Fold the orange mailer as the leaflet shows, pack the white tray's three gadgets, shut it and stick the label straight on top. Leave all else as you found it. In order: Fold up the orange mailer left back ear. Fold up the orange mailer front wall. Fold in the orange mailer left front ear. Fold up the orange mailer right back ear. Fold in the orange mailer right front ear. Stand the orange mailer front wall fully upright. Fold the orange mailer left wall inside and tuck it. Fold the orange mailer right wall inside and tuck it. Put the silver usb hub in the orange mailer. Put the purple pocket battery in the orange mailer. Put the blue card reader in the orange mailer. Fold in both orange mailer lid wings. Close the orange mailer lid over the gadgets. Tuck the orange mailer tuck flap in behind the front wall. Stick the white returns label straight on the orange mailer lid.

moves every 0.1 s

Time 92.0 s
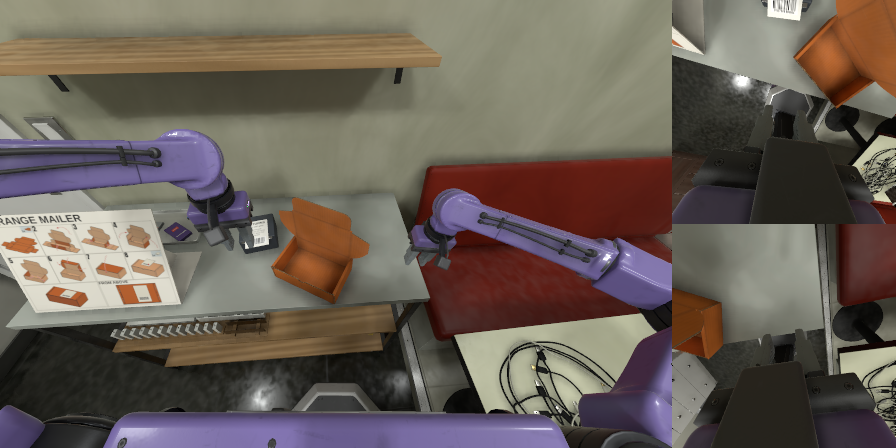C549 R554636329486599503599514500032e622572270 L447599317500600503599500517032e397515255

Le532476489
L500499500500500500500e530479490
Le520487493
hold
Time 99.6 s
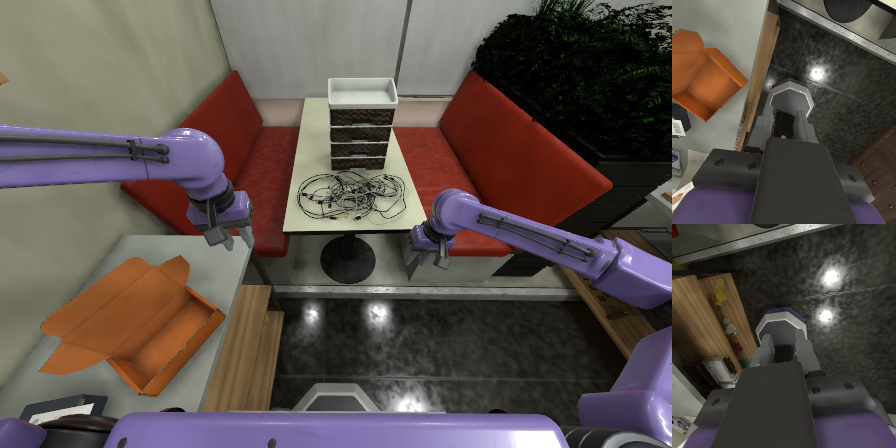C549 R554636329486599503599514500032e621572270 L446598317499600502599500517032e407508251

R499500500 B500500569
B500500573
B500500577
L499500499 B500500581
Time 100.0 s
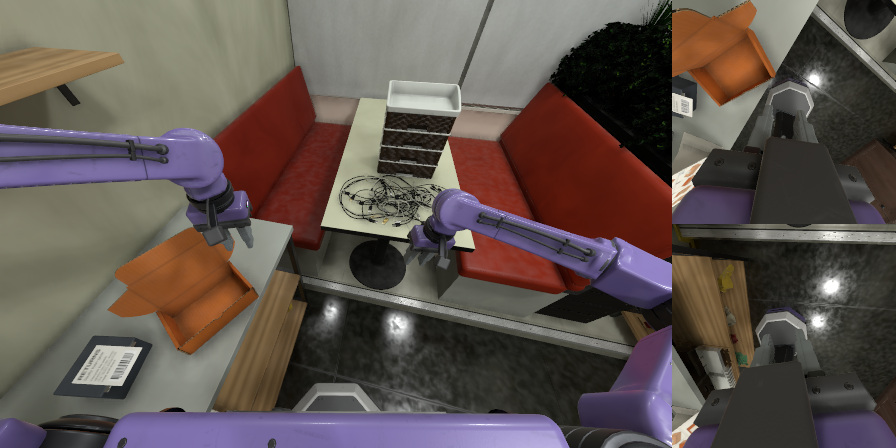C549 R554636329486599503599514500032e623572266 L446598317500600502599500517032e409508254

B500500583
R499500500 B500500584
B500500584
B500500584
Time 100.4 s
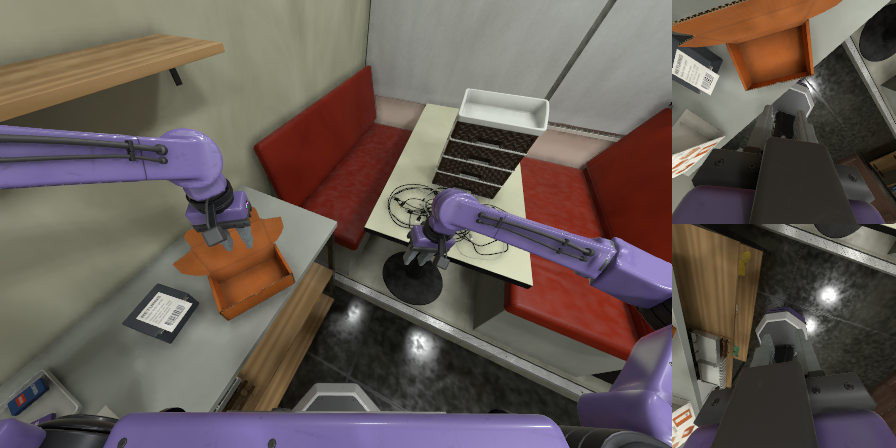C549 R554636329486599502599514500032e623572266 L446598317500600502599500517032e408508253

B500500582
B500500579
B500500575
B500500571
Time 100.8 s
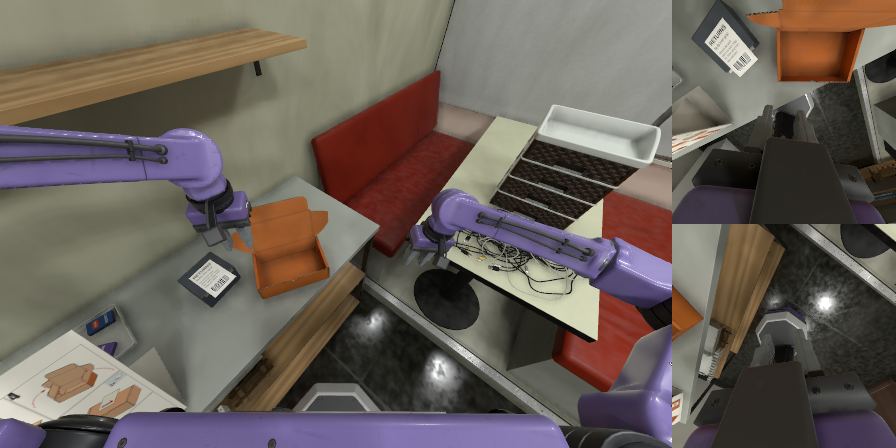C549 R554636329486599502599514500032e623572267 L446598317500600502599500517032e408508253

R501499499 B500500566
B500500560
L501500500 B500500553
B500500545
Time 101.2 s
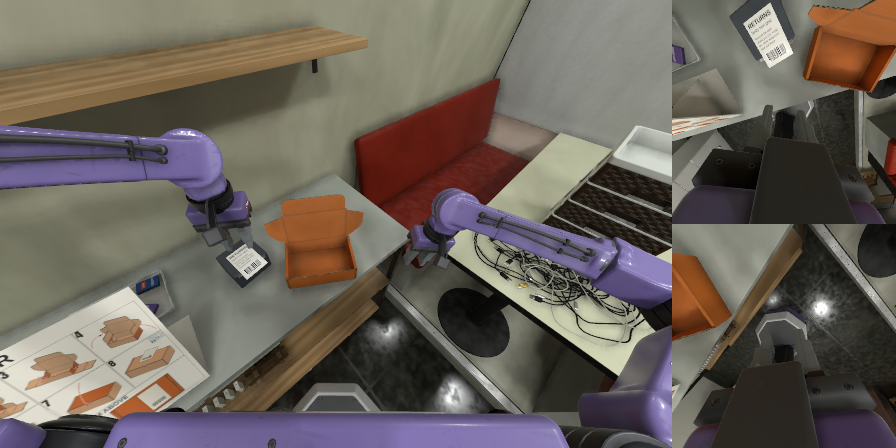C549 R554636329486599503599514500032e623572268 L446598317500600502599500517032e408508252

R501500500 B500500537
B500500529
L501499500 B500500521
B500500512
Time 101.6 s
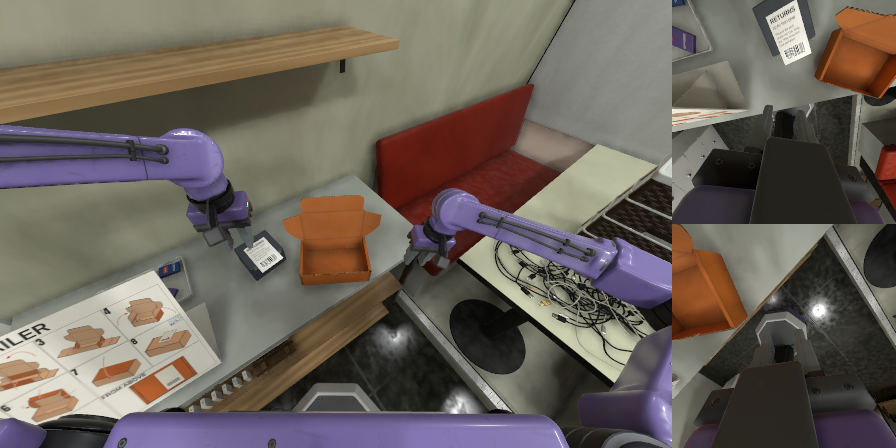C549 R554636329486599503599514500032e622572269 L446598317500600502599500517032e408508251

R502500499 L502499501
hold
L501500500
R500500500
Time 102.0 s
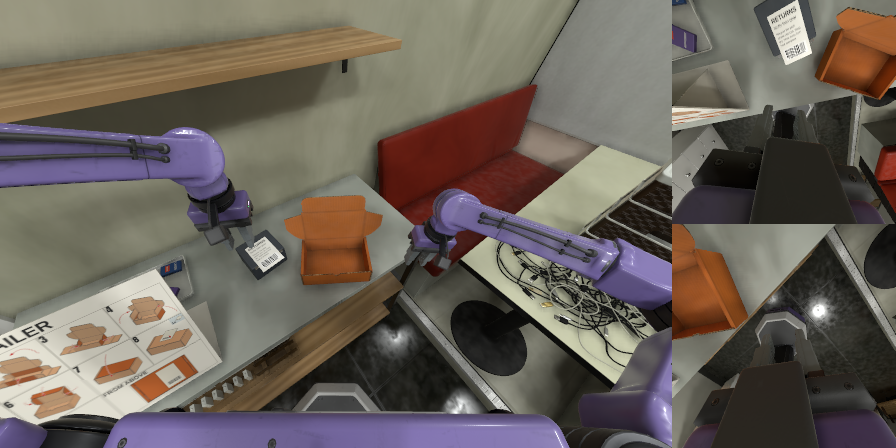C549 R554636329486599503599514500032e622572270 L447598317499600502599500517032e407508251

hold
hold
L487520512500498500516
L474541524500495500500
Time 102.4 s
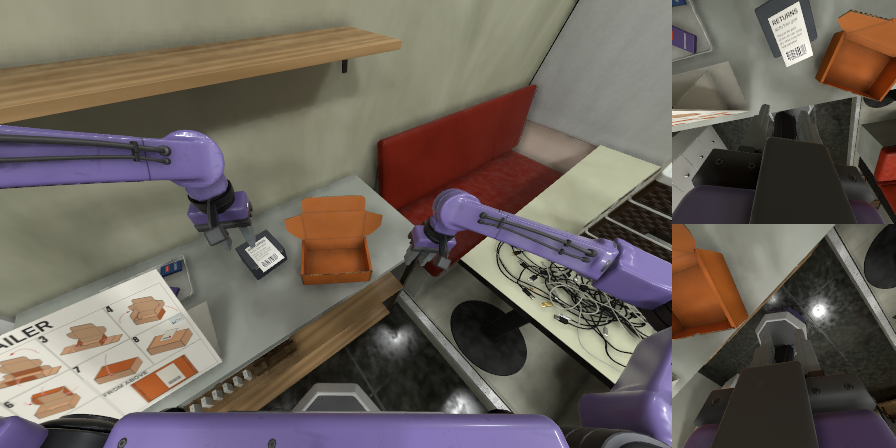C549 R554636329486599503599514500032e622572270 L445601319499600502598500518048e407508252

L462556534499493500500
L456558538499492500500e489526542
L451553540500492500500
L446547540500492500500
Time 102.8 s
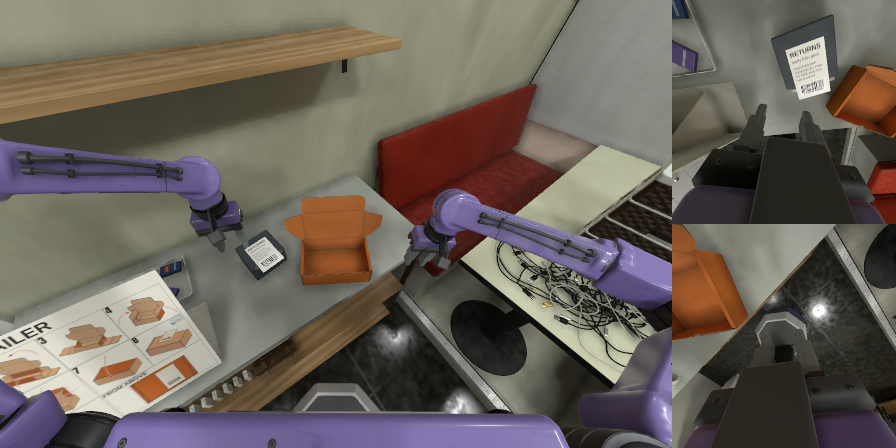C549 R554636329486599503599514500032e622572269 L430620332500600501596500527048e405516265

L441541536501492500500
L436537530501492500500e478534520
L430531521501491500500e474532510
L424526511500491500500e471529501
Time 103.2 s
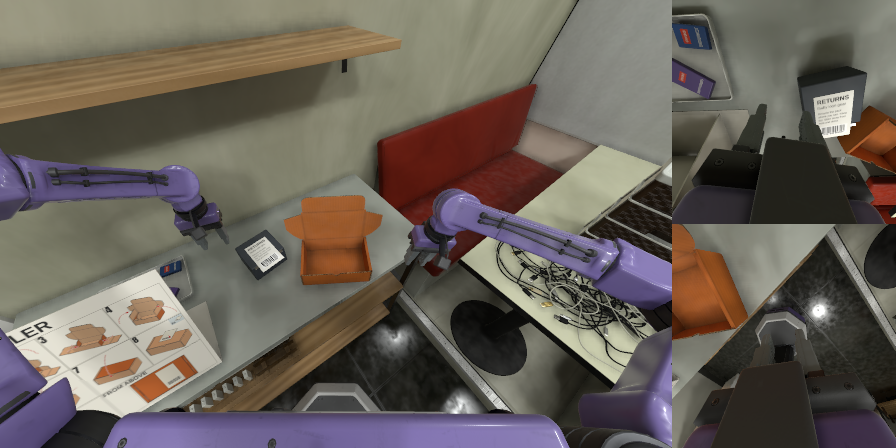C549 R554636329486599503599514500032e622572269 L408632342500600500593500536048e398527274

L422522499500492500500e470524492
L422520488500493501500e469521486
L424518477500495501500e468518478
L426516469500496501500e468516472
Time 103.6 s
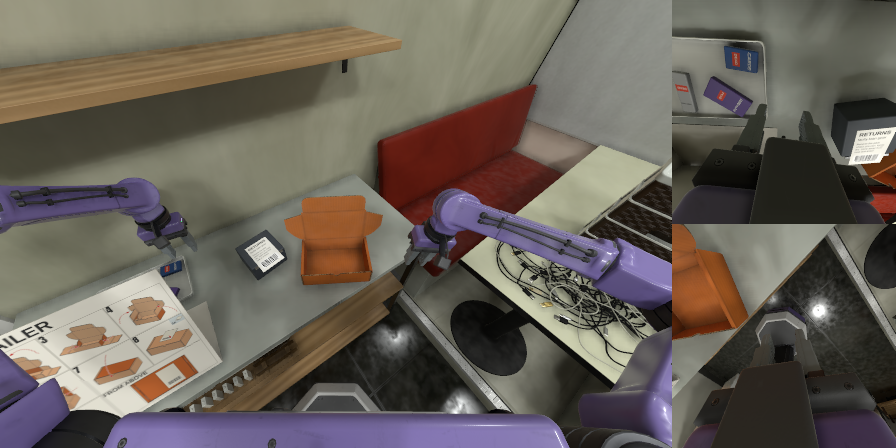C549 R554636329486599503599514500032e622572270 L382639338500600500590500543048e387535270

L429515463e469515467
L431515459500498500500e471516465
L433515455e474516463
L435515451e477516463
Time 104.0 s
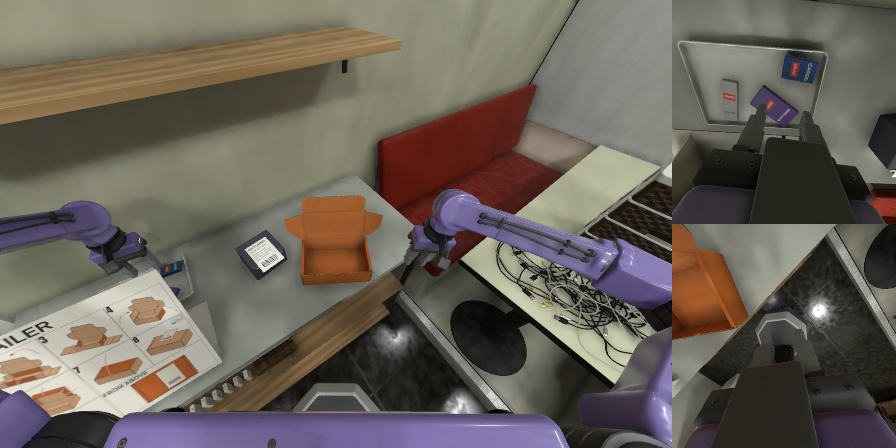C549 R554636329486599503599514500032e622572270 L359644324501600500589499545048e377541258

L437515449e485509470
L441514452e493503482
L458510466e498500494
hold
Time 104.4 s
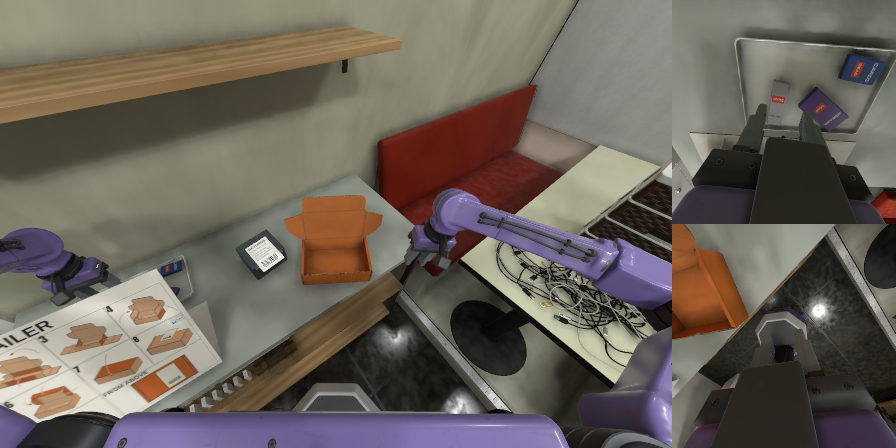C549 R554636329486599503599514500032e622572270 L341649309501600500589499545048e373543250

L493500495
hold
L500499499500500501500
hold
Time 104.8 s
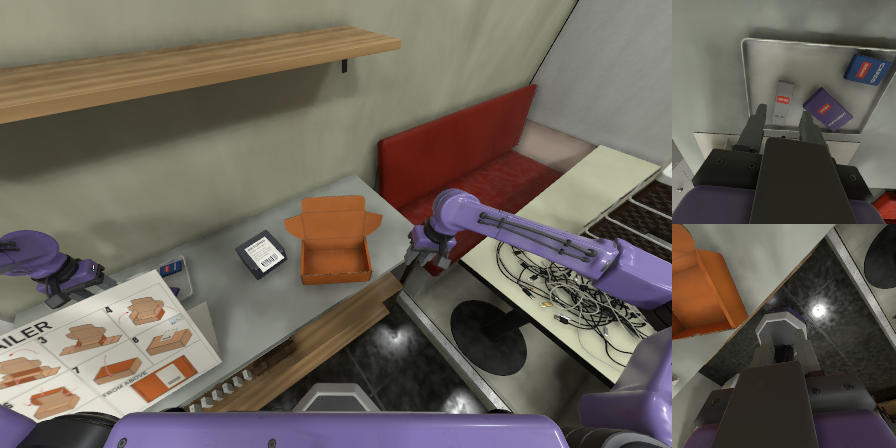C549 R554636329486599503599514500032e622572270 L340648308500600500589500545048e373543250

L500500500
hold
L500508501
L500523501500501500500
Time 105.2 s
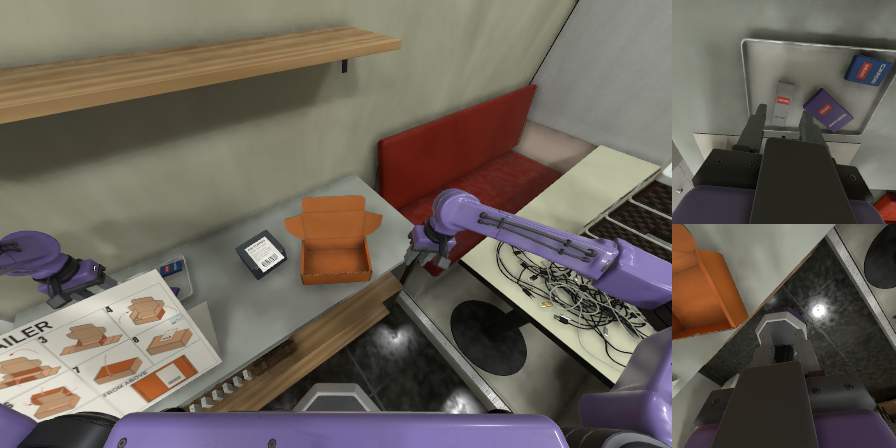C549 R554636329486599503599514500032e622572270 L340650309500600500589500545048e373543250

L499535501
R500500500 L499538501500501500500
L499534501500501500500
L500528500e495521504
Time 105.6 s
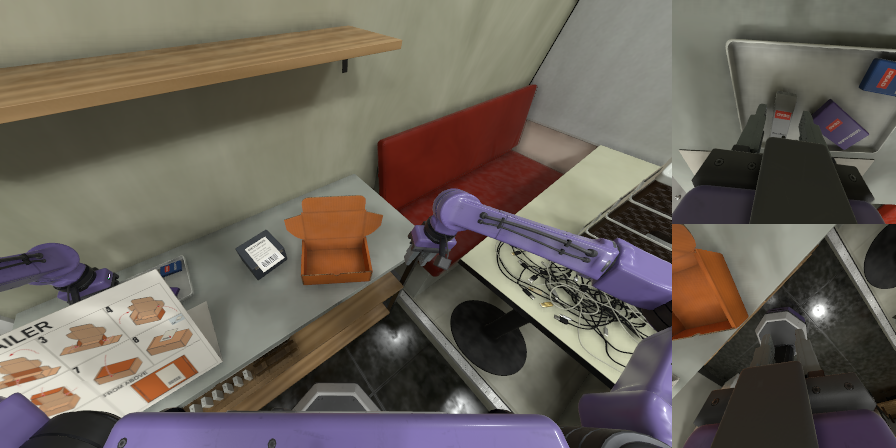C549 R554636329486599503599514500032e622572269 L340661309500600500590500544048e371551253

L500520499e496516502
Le497510500
L500504500
hold
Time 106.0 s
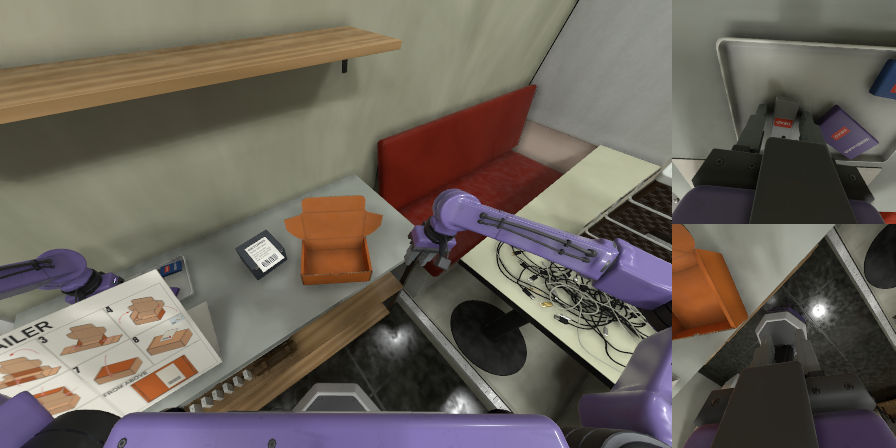C549 R554636329486599503599514500032e622572270 L339666309500600500590500543048e370555254

hold
hold
hold
L500500500500500500460
L500500500500500500460
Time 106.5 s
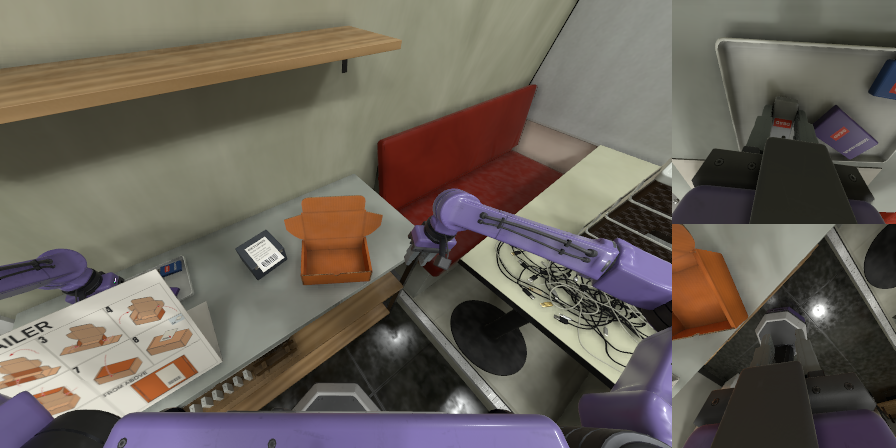C549 R554636329486599503599514500032e622572270 L339666309500600500590500543029e370555254

L500500500500500500467
hold
L500497500
L501484500
L503468501
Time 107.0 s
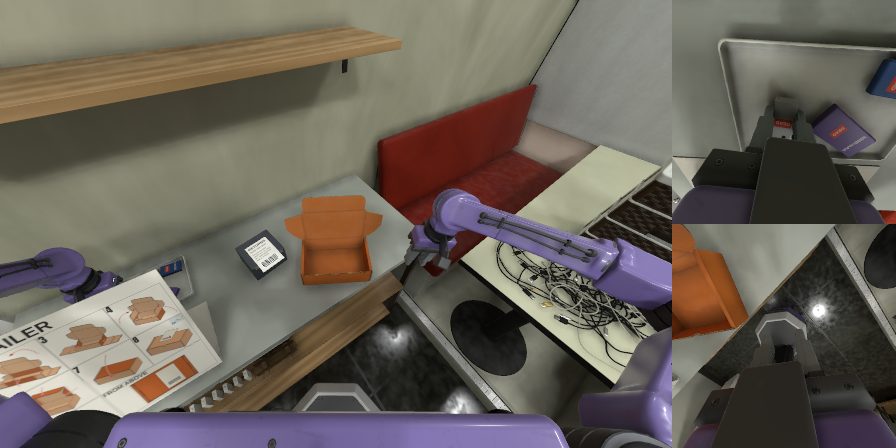C549 R554636329486599503599514500032e622572269 L340663309500600500590500543029e370554253

L514455507
L528452515500501500500
L543459529500502500500e517468511
L553469540500504500500e519477521
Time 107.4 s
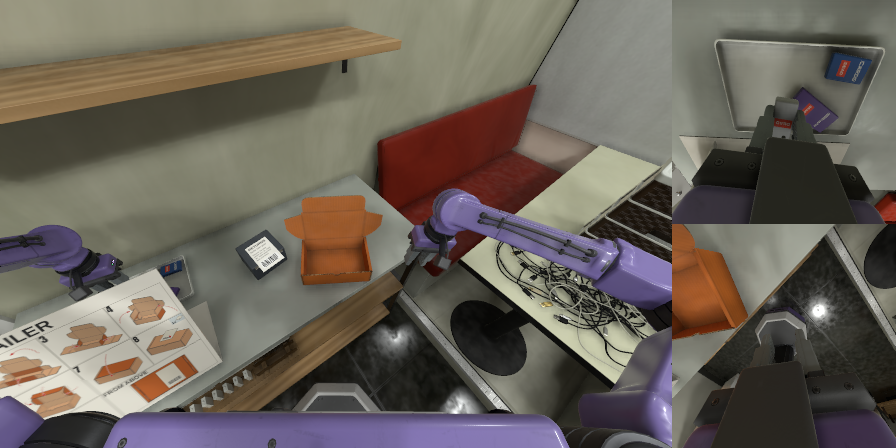C549 R554636329486599503599514500032e622572270 L349648316499600501591500542029e374542254

L559477548499505500500e521484529
L561481549500505500500
L566484545500505499500
L570487539501506499500
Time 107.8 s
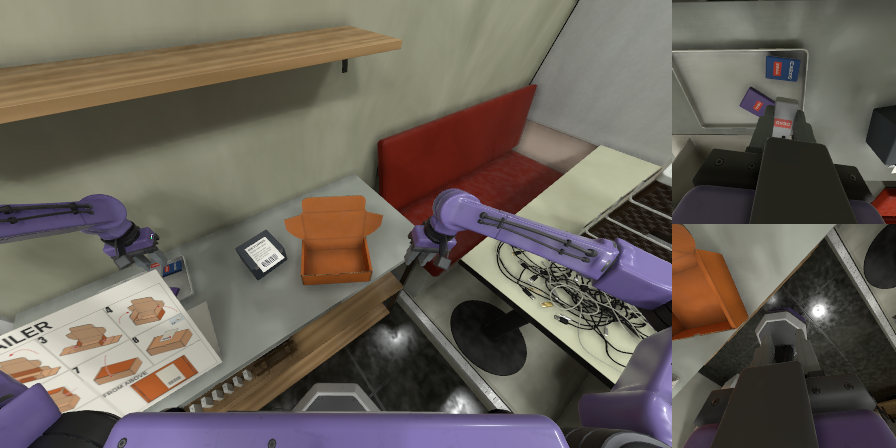C549 R554636329486599503599514500032e622572269 L370642331499600500593501537029e383537264

L573488535501507499500e529488529
L574489532501507500500e530489527
L576492522501507500500e531487522
L578495510501507500500e532485518
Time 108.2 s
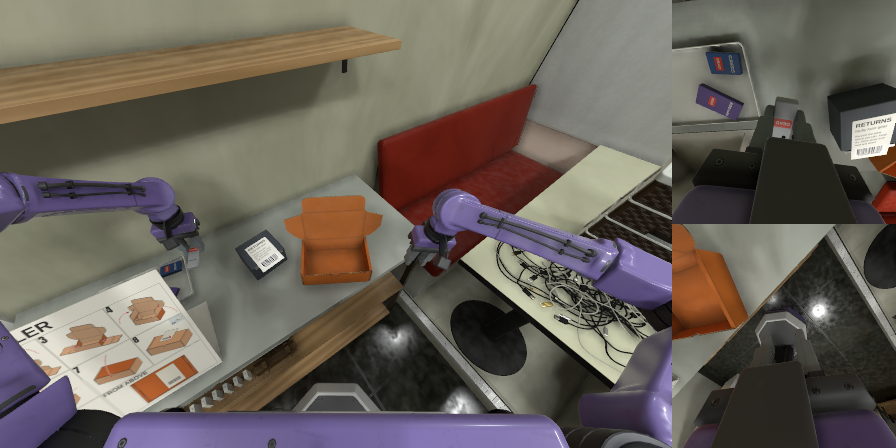C549 R554636329486599503599514500032e622572269 L396639341499600501596501529029e393532274

L580497501501507499500
L581498496501507499500
L581499495500507499500
L581500494500508500500e540490515
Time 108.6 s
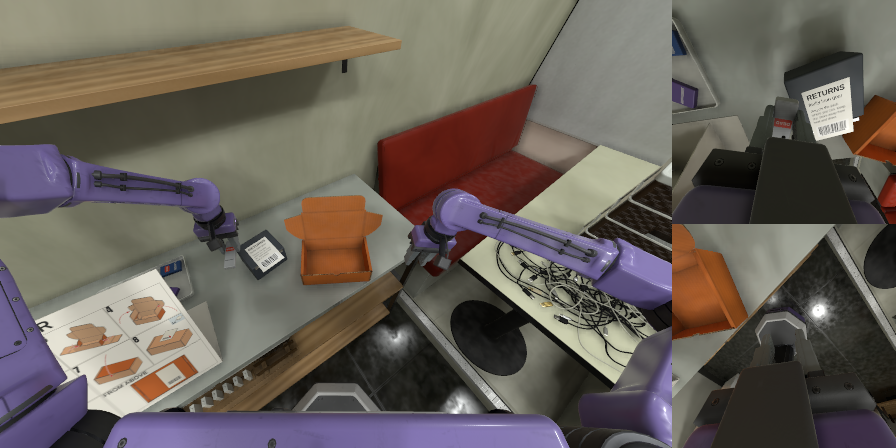C549 R554636329486599503599514500032e622572270 L423638341499600502598500521029e406527280

L580502494500508500500
L580503494501508500500
L580504496501508499500
L580504500500507499500
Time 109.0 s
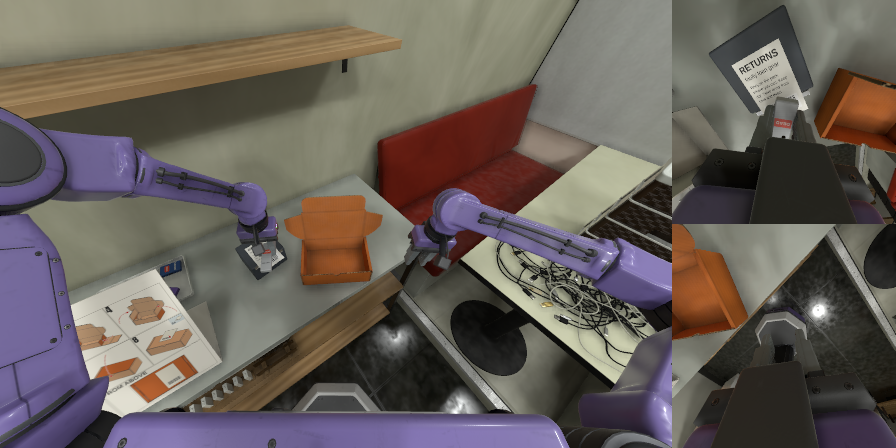C549 R554636329486599503599514500032e622572270 L451639339499600503599501511029e422524285

L579504506e546511518
L579504513500503499500e547517518
L579504517e548521517
L577506517501502499500e549526515
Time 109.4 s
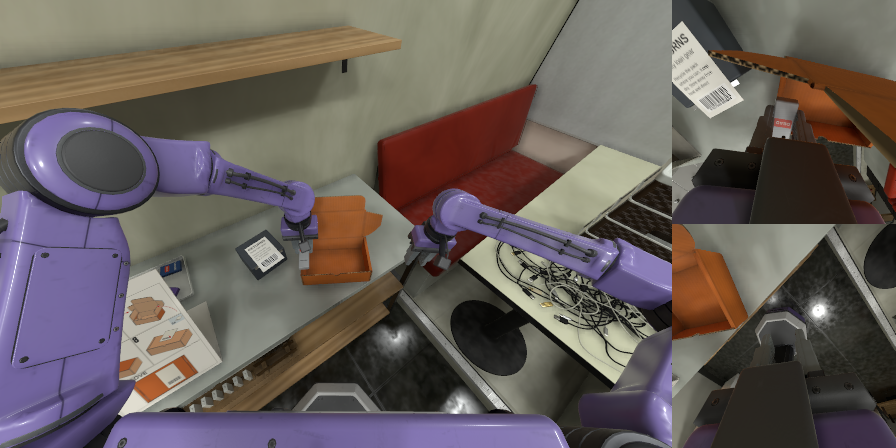C549 R554636329486599503599514500032e622572269 L478641343499600502600501508029e438530291

L569517516e546533515
L557531514e541541516
L537547510e532545516
L519555507e522545514
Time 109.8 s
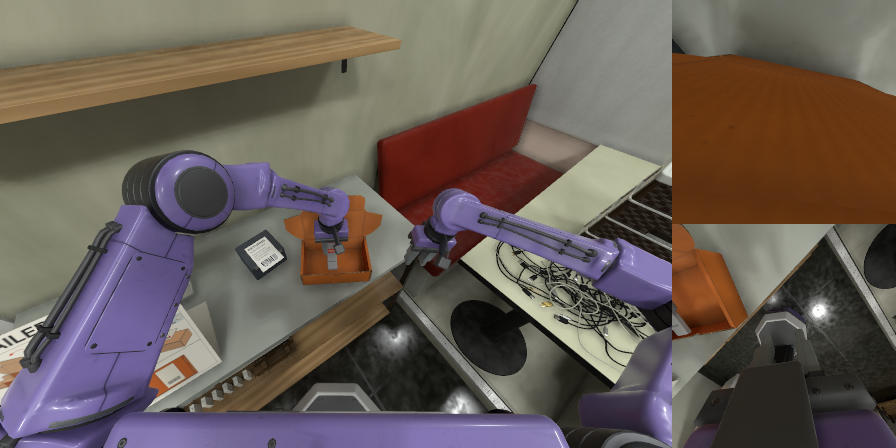C549 R554636329486599503599514500032e621572270 L496652347499600502600501507029e452542296

L506553504e514539511
L500544502501500500500e508532508
L498527501
hold
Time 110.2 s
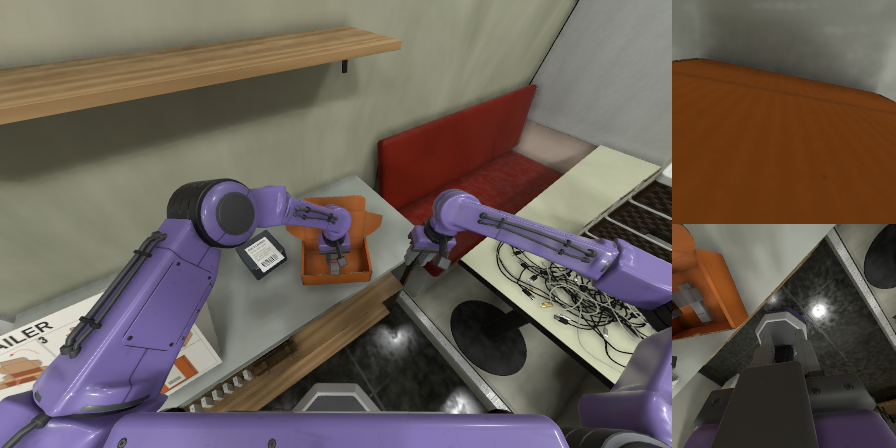C549 R554636329486599503599514500032e622572269 L497666347500600502600500507029e457554299

hold
L498502501
hold
hold
L500500500500500500500
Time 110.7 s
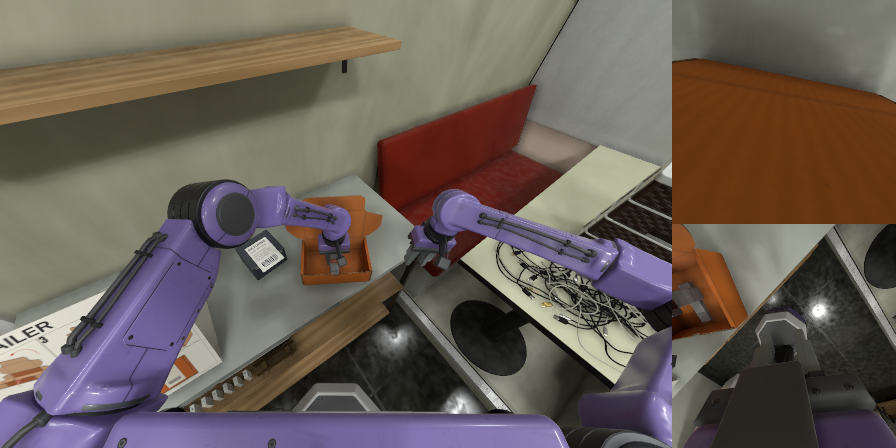C549 R554636329486599503599514500032e622572270 L497666347500600501600500507029e456555300

hold
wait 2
L499500501501500500510
L499500501500500500507
L499499500
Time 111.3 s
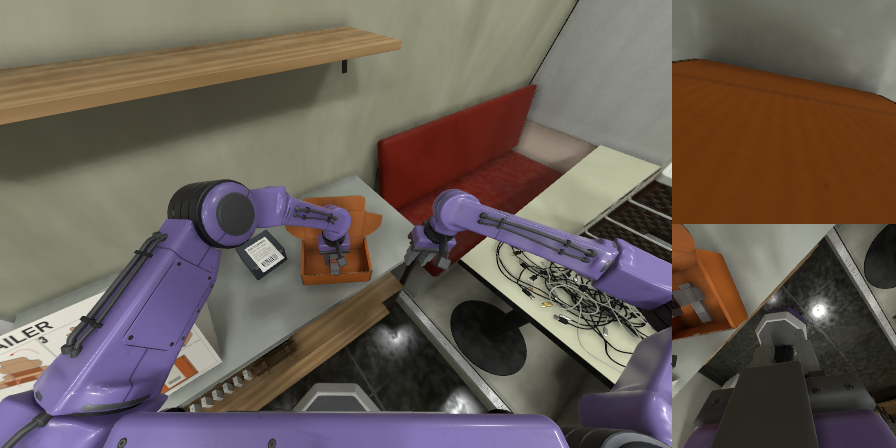C549 R554636329486599503599514500032e622572270 L497666348500600502600500507036e456555300

L499482497501500500500
L497458492
L487443488
L474444485500498500500
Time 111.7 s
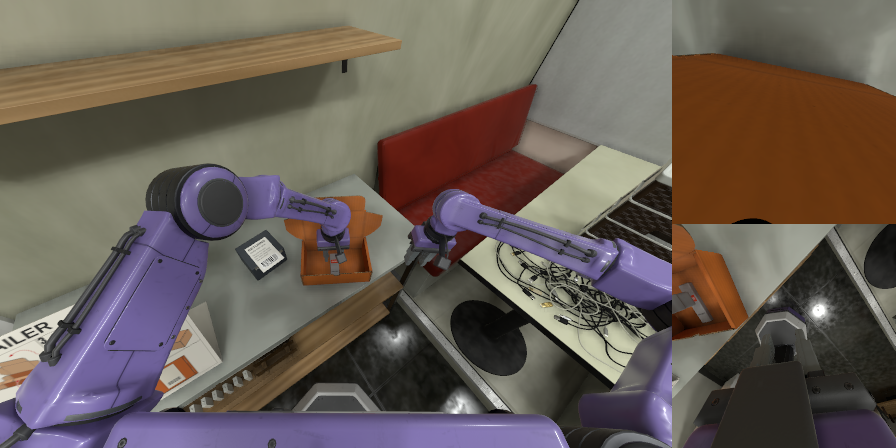C549 R554636329486599502599514500032e622572269 L496656345500600503600500507036e454545296

L456457486499497500500
L439471488499496500500e456464486
L427482489499496500500e450471486
L422486489499495500500e448475485
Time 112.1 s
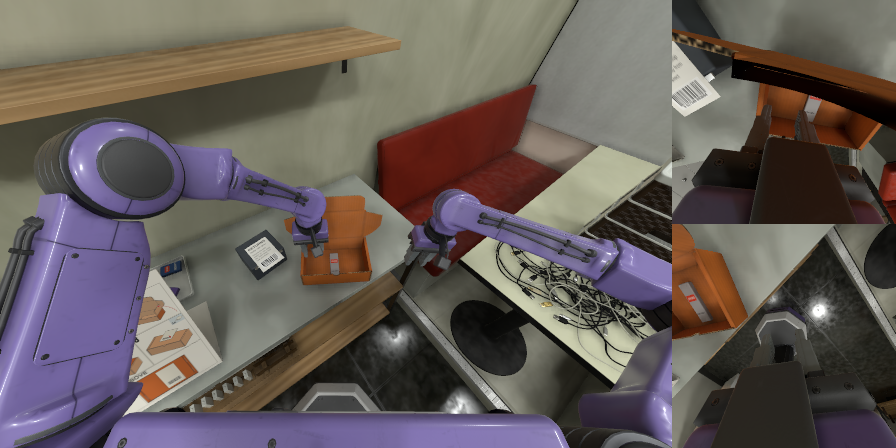C549 R554636329486599503599514500032e622572270 L478644341500600503599500511036e441531291

L421488490499491500500e450479483
L421489492499486501500e454483482
L421491497499477501500e459488483
L420493501499468500500
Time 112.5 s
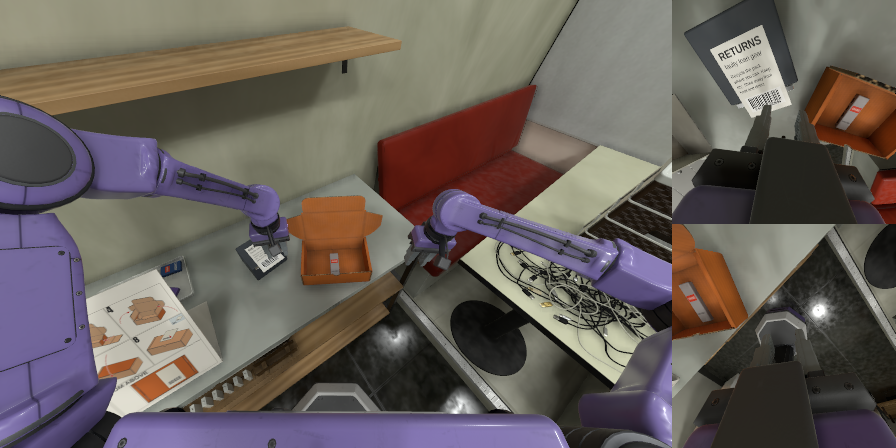C549 R554636329486599503599514500032e622572270 L452640339500600503597500525036e425525286

L419495504499462500500
L419497505499461500500
L419498505499463500500
L419500504499465500500e470507492
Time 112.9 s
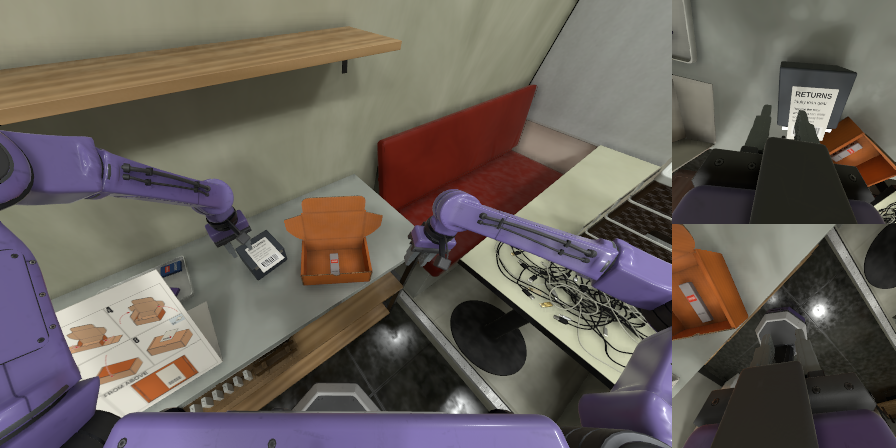C549 R554636329486599503599514500032e622572270 L424639340500600501576499565036e415524282

L420501504500467500500e470510493
L420501503500468500500e471512494
L424505492500469500500e474510492
L431510476499471500500e475506488
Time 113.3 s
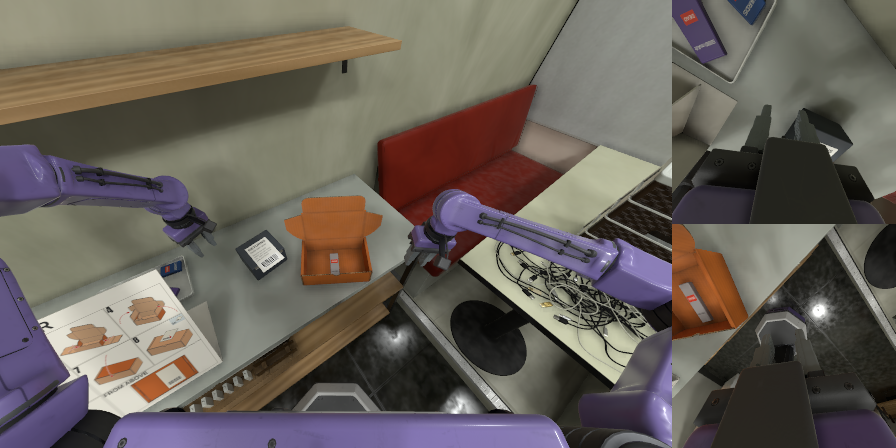C549 R554636329486599503599514500032e622572269 L397639341500600501546499589036e404527279

L438515461499474501500e476502483
L443518452500476501500
L445520447500476500500
L446520446500476500500
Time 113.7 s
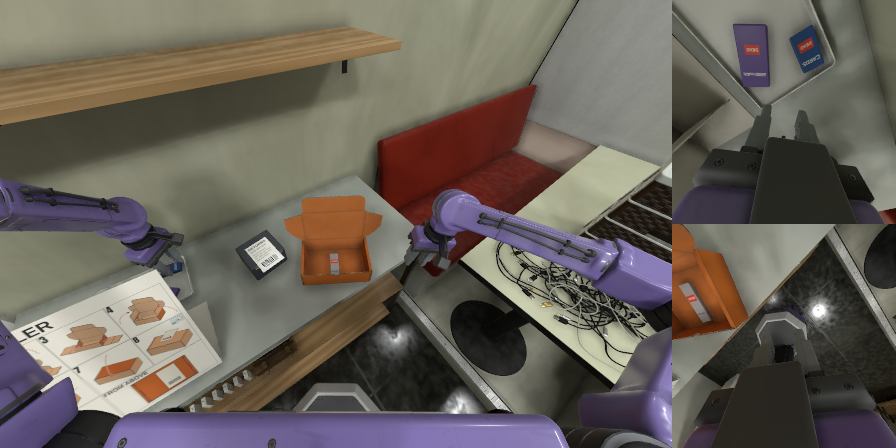C549 R554636329486599503599514500032e622572270 L376645327500600501517499598036e395528273

L458516458499482500500
L476509476
hold
L499500499500499501500
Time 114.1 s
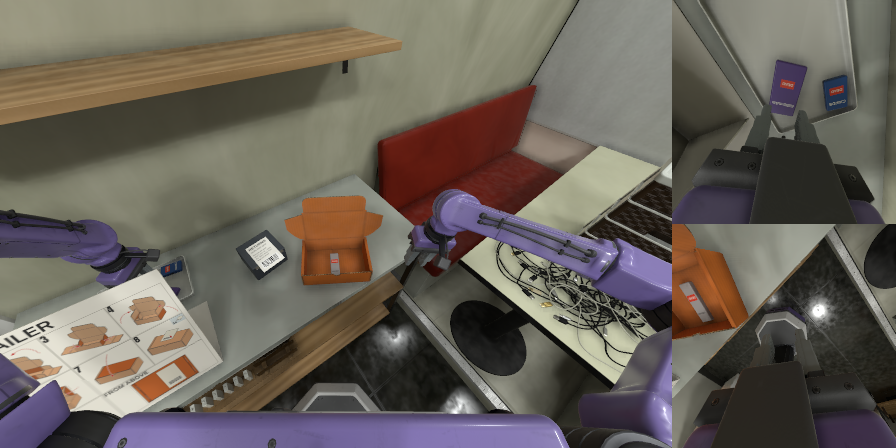C549 R554636329486599503599514500032e622572270 L366649316500600500502500600036e391529269

hold
hold
hold
hold
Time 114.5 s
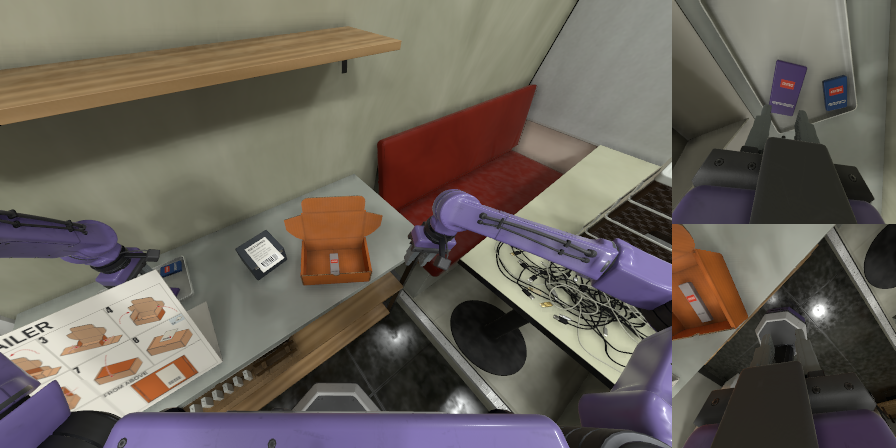C549 R554636329486599503599514500032e622572270 L366649316499600500501500600036e391529269

hold
L500500501
hold
L500500501
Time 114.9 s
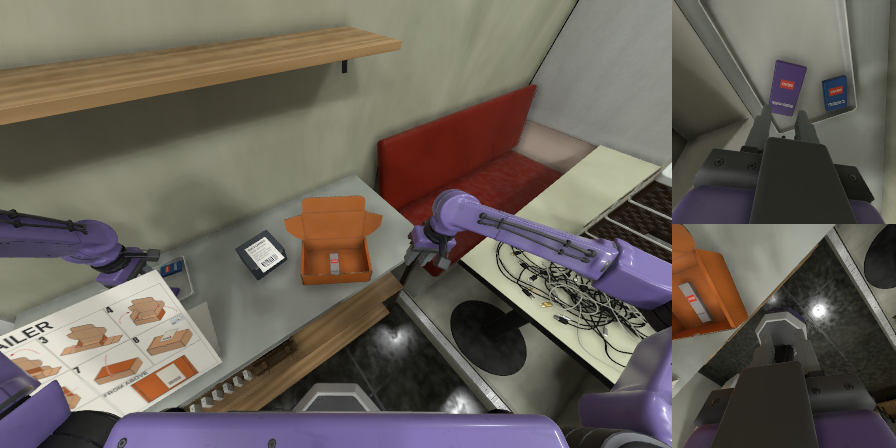C549 R554636329486599503599514500032e622572270 L366649316499600500501500600036e391529269

hold
hold
L497515501500502500535
L494529503500504499500
L493539502500504499500
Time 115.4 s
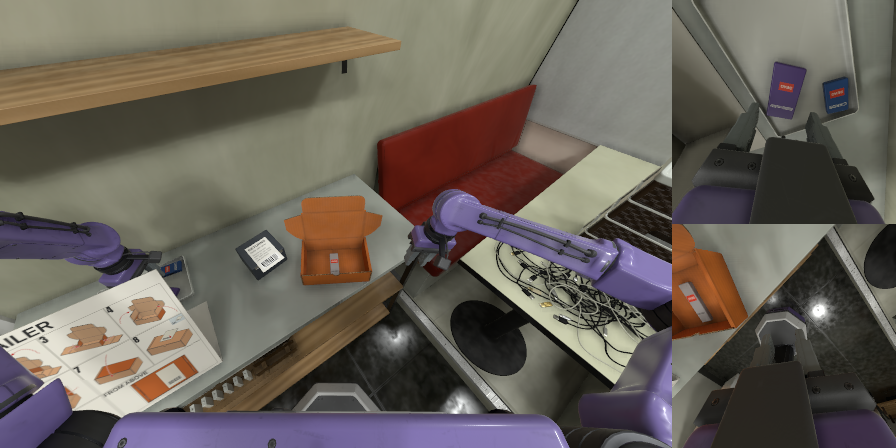C549 R554636329486599503599514500032e621572270 L365653317500600500503500600071e389533271

L494537503500503500500
L497531501
L499524500
L501515499
